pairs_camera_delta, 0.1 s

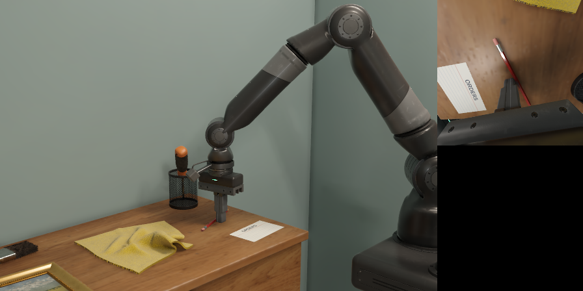R 6 187 1518, 1 98 22, -82 -12 56, 0. Camera 531, -1 -98 -22

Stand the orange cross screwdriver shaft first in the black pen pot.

position x=-2 y=-6 z=-3 rotation rx=+0.2 ry=+1.3 rz=+0.5
